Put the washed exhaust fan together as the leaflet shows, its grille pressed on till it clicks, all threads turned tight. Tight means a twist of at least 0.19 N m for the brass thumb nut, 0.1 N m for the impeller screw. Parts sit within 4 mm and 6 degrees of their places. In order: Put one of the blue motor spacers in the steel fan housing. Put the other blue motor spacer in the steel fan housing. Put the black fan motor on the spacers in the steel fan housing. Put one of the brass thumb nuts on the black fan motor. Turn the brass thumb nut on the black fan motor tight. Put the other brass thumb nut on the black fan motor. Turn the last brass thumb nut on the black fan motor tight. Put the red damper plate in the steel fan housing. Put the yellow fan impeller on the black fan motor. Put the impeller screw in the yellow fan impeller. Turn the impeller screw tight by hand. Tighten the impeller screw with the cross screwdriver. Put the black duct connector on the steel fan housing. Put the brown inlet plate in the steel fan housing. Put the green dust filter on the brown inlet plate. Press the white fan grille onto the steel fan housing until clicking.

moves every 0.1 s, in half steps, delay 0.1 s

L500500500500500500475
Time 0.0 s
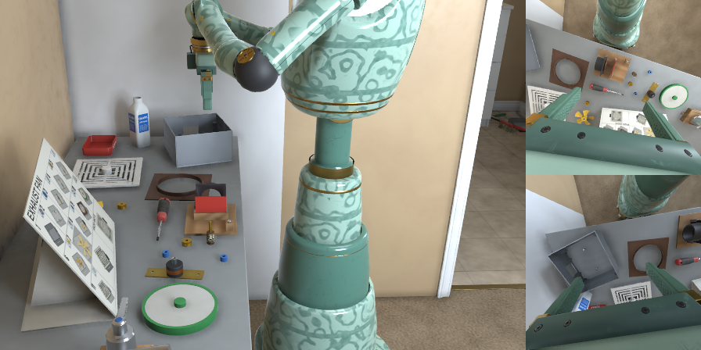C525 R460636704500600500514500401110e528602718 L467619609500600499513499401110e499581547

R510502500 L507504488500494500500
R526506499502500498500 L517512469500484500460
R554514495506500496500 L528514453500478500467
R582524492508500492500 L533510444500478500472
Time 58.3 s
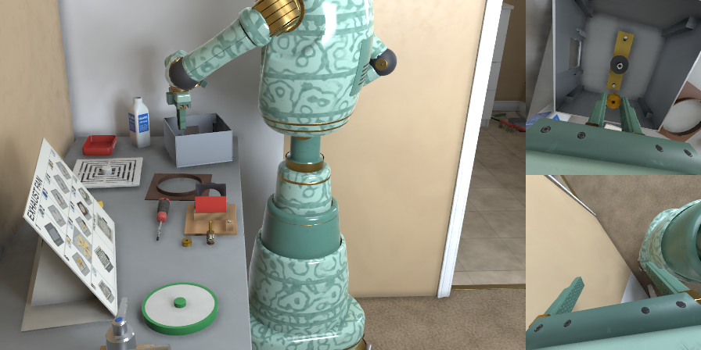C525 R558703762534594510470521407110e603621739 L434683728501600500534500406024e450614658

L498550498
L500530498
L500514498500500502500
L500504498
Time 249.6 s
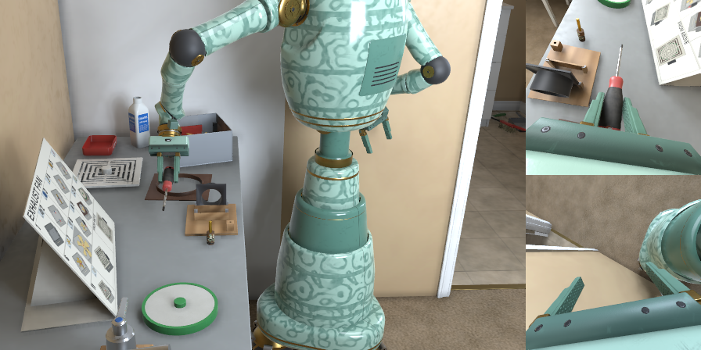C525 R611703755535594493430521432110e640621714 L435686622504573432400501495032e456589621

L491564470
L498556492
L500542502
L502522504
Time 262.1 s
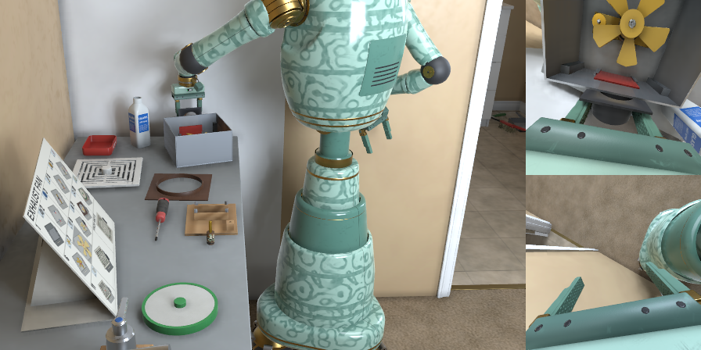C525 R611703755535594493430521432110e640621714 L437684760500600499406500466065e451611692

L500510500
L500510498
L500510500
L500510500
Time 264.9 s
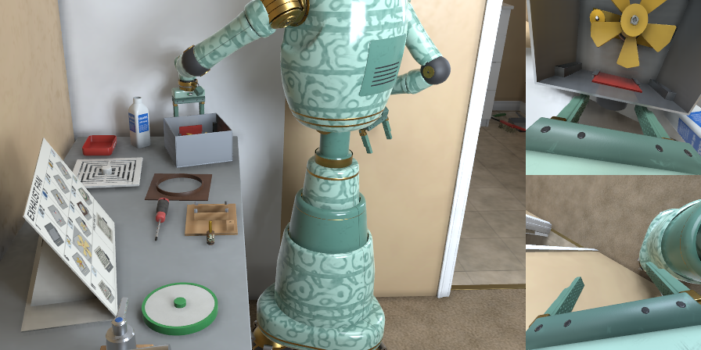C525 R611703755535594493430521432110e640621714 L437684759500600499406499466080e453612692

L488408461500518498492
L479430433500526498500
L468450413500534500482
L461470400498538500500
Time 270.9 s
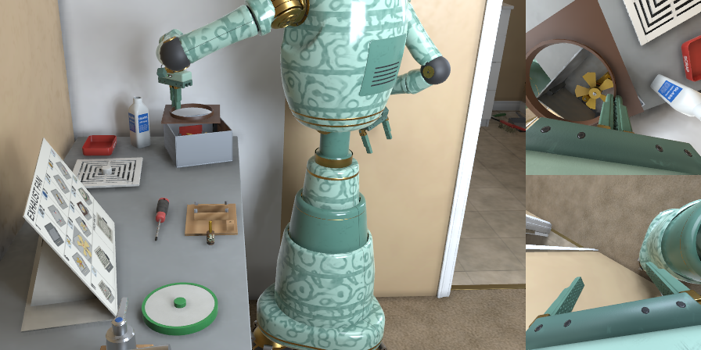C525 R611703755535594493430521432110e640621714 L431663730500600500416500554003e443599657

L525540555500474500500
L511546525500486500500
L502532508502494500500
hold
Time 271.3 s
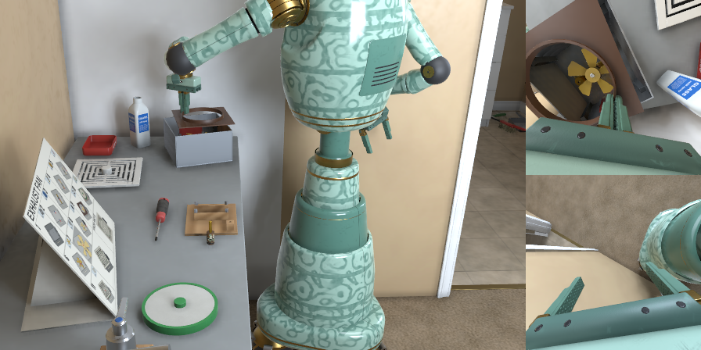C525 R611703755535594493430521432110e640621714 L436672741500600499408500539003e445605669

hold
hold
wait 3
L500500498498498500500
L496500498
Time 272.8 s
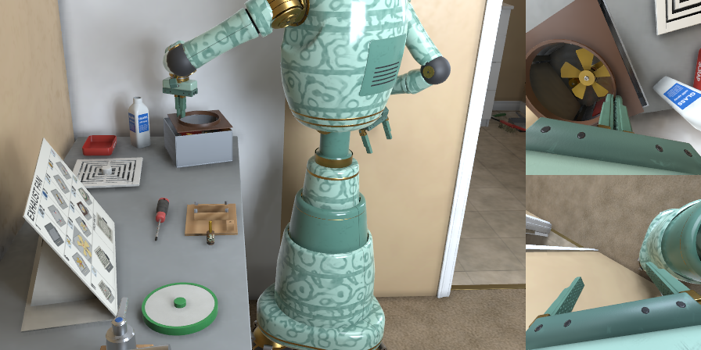C525 R611703755535594493430521432110e640621714 L432674739500600500406500534003e445606669

L494506496
L496508496500498498500
L498510498
L498510500
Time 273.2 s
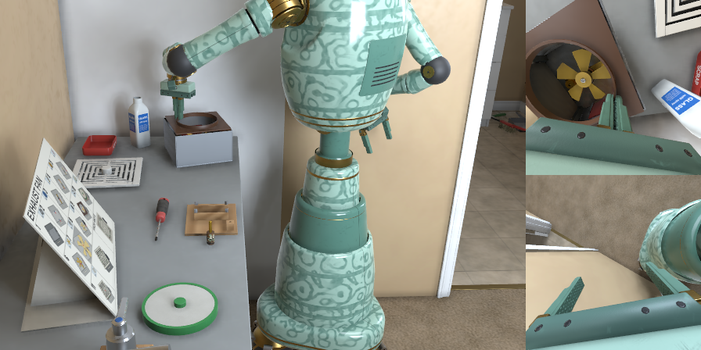C525 R611703755535594493430521432110e640621714 L430675738500600500405500532003e445607668

L500510500
L502510500
L502510500
L500510500
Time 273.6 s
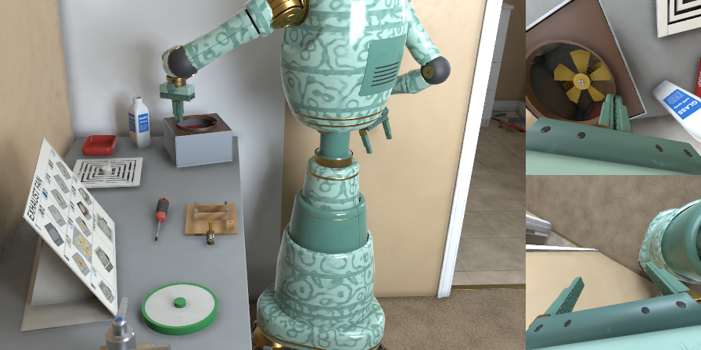C525 R611703755535594493430521432110e640621714 L430678738501600500405501532003e446608669

L500510500
L500510500
L500510500
L500512500
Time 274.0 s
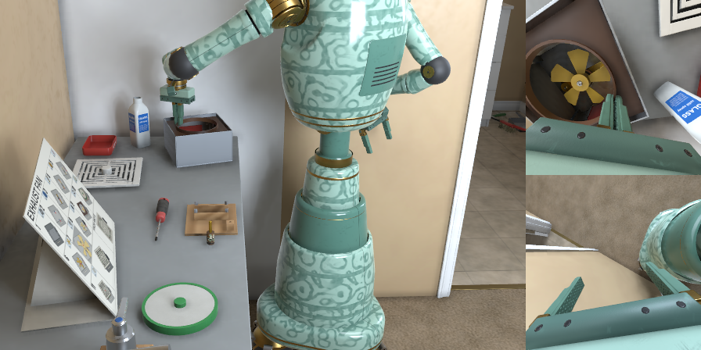C525 R611703755535594493430521432110e640621714 L430680738500600500405500532003e447609669

L500512500
L500510498
L502510500
L502510500
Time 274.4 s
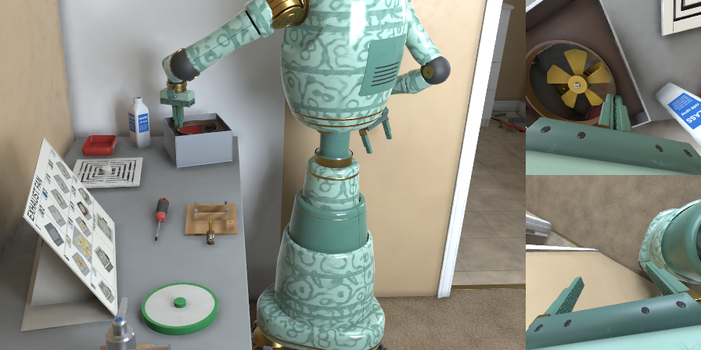C525 R611703755535594493430521432110e640621714 L430683738500600500405500532003e447610670

L500508500
L500504500
L500504500
hold
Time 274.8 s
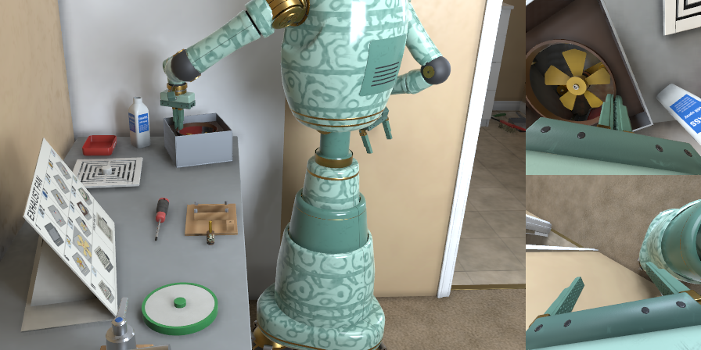C525 R611703755535594493430521432110e640621714 L430684738500600499405500532003e448610670

hold
L500502500500498500512
L500496498
L500476498
L500450498500502500500
L497436486
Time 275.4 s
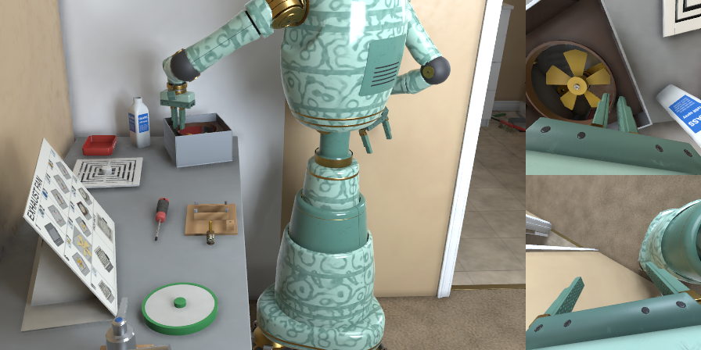C525 R611703755535594493430521432110e640621714 L430683738500600499405500531015e447610670

L488436467498504500508
L475458437500506500500
L466484414500510498505
L461498402500512498500
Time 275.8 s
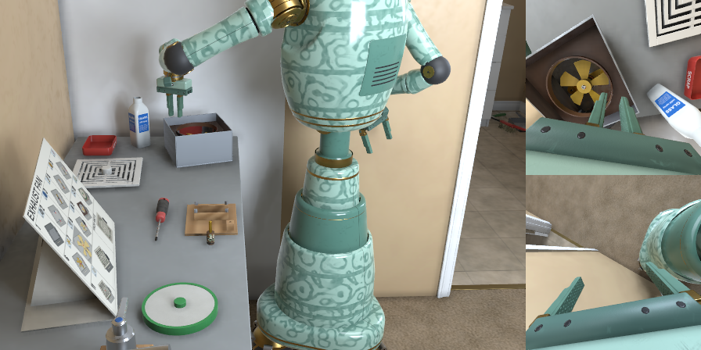C525 R611703755535594493430521432110e640621714 L427671731500600499406500534023e444603661

L461500398500512500506
L461500400500510500500
L461500400498510500506
L461500400500512500500
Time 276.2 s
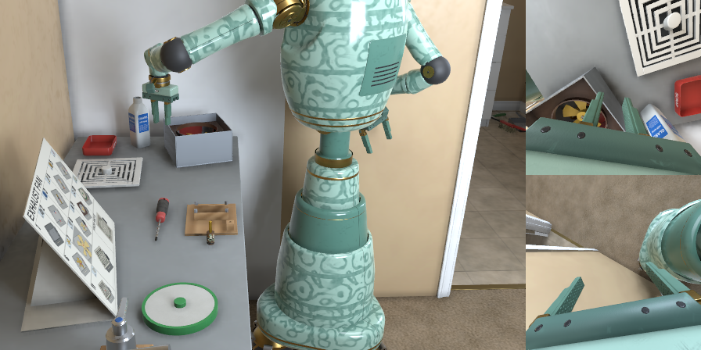C525 R611703755535594493430521432110e640621714 L419671709500600500409501542034e445596644

L461500402500512500504
L464498410500510502500
L468500421500508502500
L477500441500506500500
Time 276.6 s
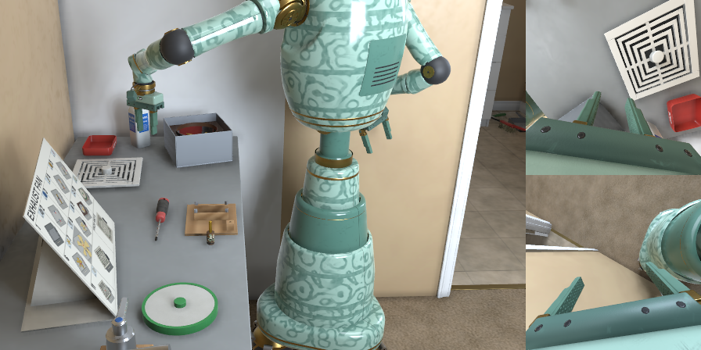C525 R611703755535594493430521432110e640621714 L411671688500600500413500549044e448588632

L486500463498504500500
L493498484
L500500496500500500503
hold
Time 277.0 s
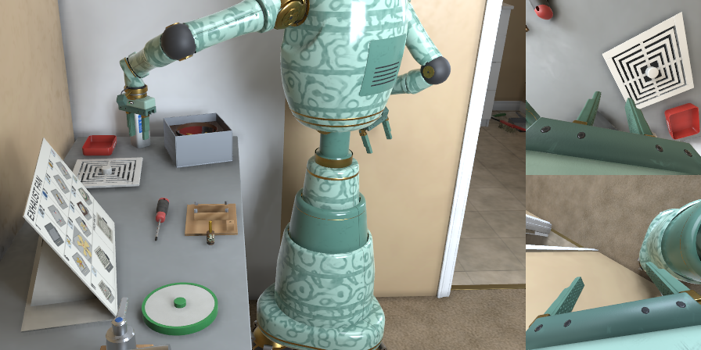C525 R611703755535594493430521432110e640621714 L407671679500600499415500552044e449585629

hold
hold
hold
B500501502
B500505510
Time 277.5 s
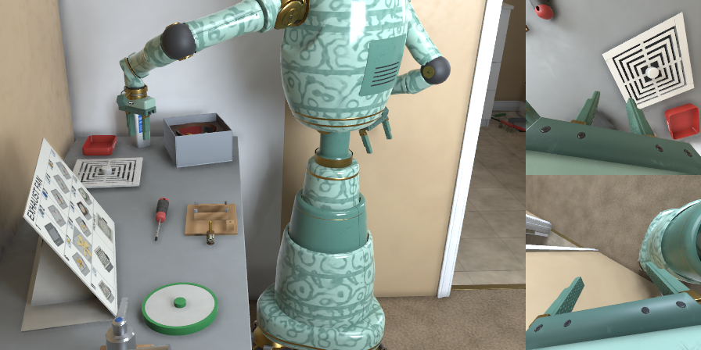C525 R611703755535594493430521432110e640621714 L408671679500600500414500552047e449585629

B500511520
L498500498 B499517531
B499522541
B499527551
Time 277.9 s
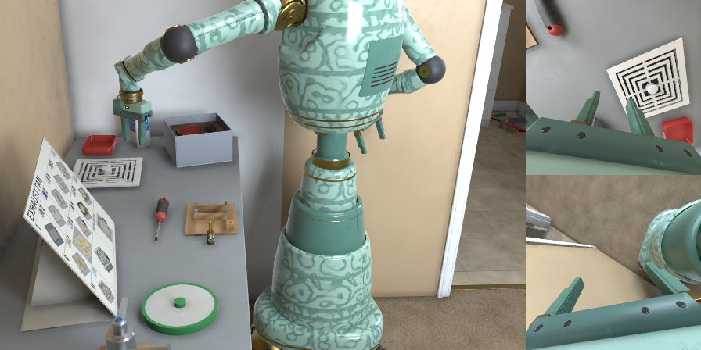C525 R604703755535594496435521427110e637621715 L406671665500600499411500546047e450585619

B498531559
B497535565
B497539571
B497541576
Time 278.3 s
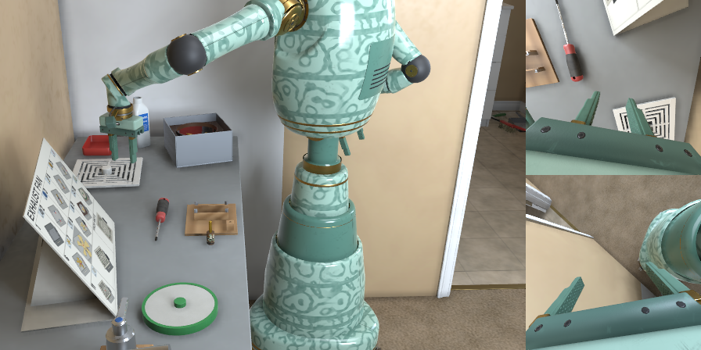C525 R585703751535594502449521416110e625621718 L407671627500600500404500529047e458585592

B497542579
B497543580
B497543580
B496542579
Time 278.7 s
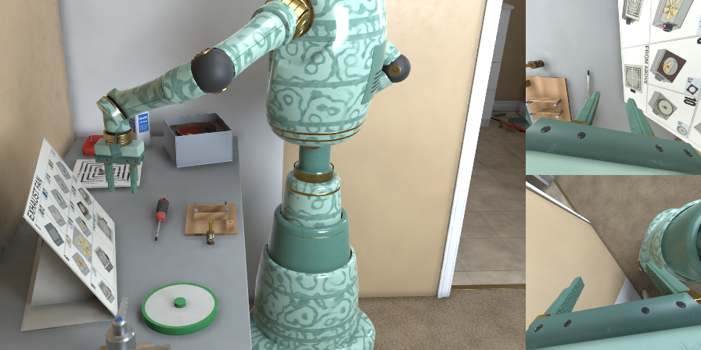C525 R562703740534594510471521407110e609621718 L418671578500600500400500506047e476585556

B496540575
B497537570
B498534564
B498531558
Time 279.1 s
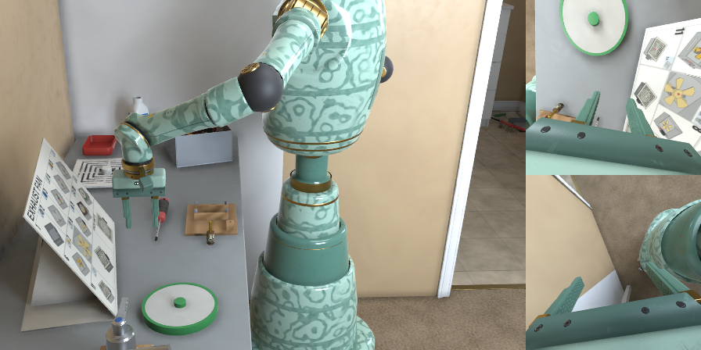C525 R544703726531594518492521403110e595621714 L439671536500600500401500483047e501585527

B499526549
B499521540
B500516530
B500510519
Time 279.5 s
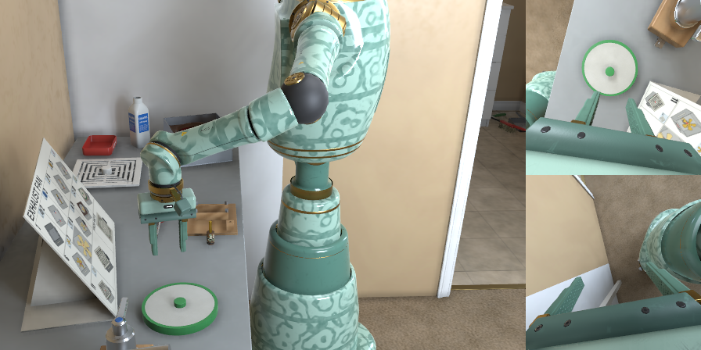C525 R534703715528594522505521402110e585621710 L457671512500600500405500470047e521585511

B500504508
hold
hold
L510522496500502500500
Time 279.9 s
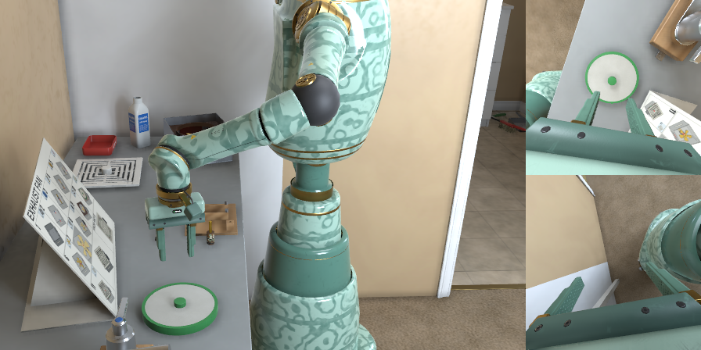C525 R533703714527594522508521403110e583621709 L460671509500600500405500468047e526585508

L518546491500504500500
L514552493
L506544498
L502526500
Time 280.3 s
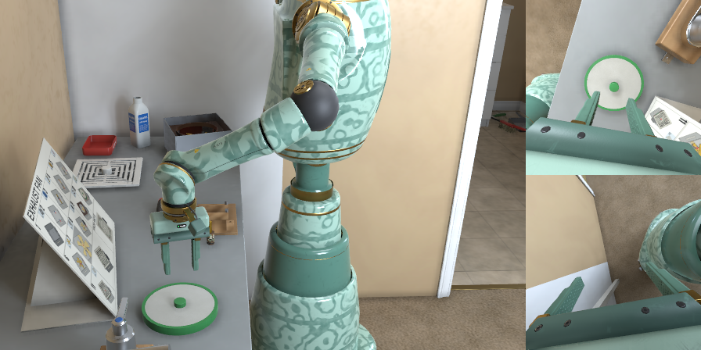C525 R533703713527594522508521403110e583621709 L462679508500600500405500469047e525587508

hold
L500500500
hold
hold
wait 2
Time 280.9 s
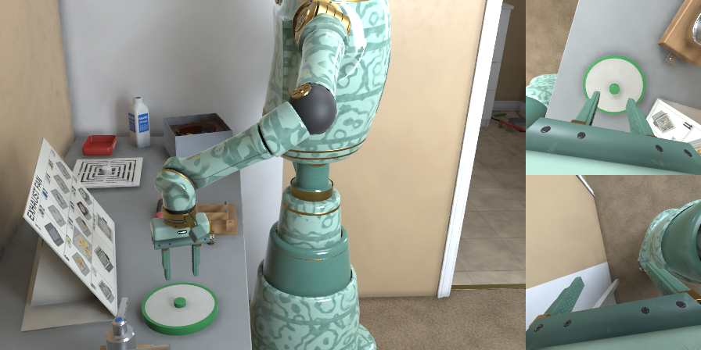C525 R533703714527594522508521403110e583621709 L462682508500600500405500469047e525590509

hold
hold
L502498500
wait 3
L498518502
L494538504500500500497
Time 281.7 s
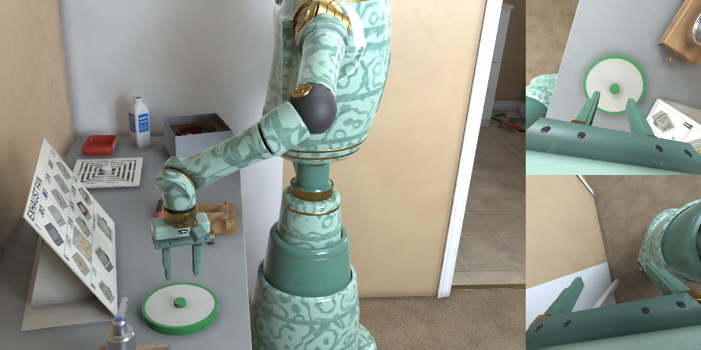C525 R533703714527594522508521403110e583621709 L463681508500600500405500469047e525589509

L492558508
L490570506500502502500
L494562504
L498546502
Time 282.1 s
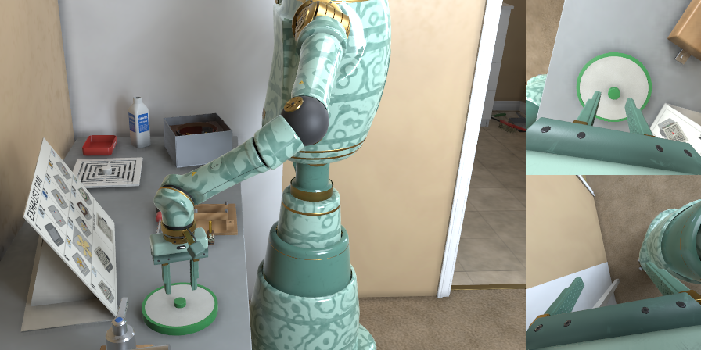C525 R533703714527594522508521402110e583621709 L461693509500600500405500470044e521598513

L500530500
L500518500500500500497
hold
hold
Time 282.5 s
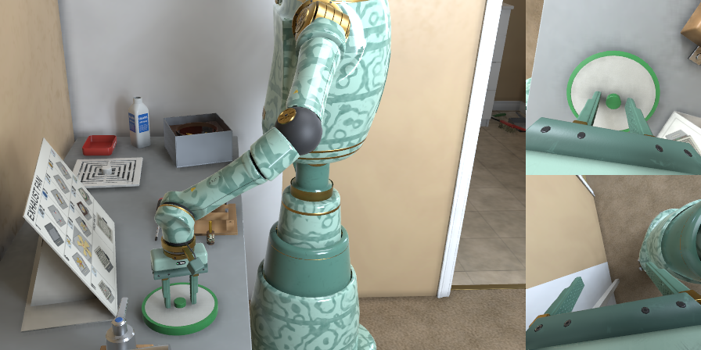C525 R533703714527594522508521402110e583621709 L461701509500600500405500470042e519603515

hold
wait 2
L500500500500500500472
hold
hold
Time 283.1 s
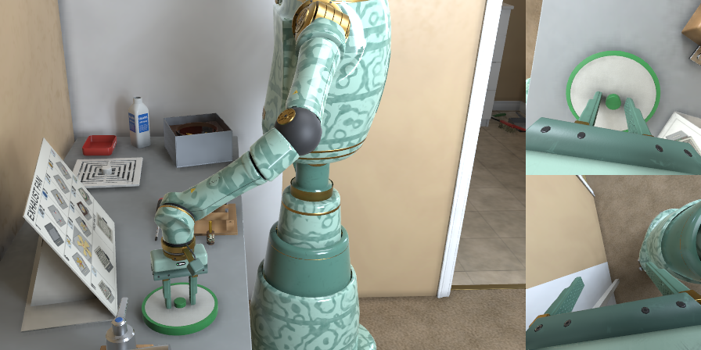C525 R533703714527594522508521402110e583621709 L461701509500600500405500470024e519603516

hold
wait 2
L500468508
L499438520
L499434554
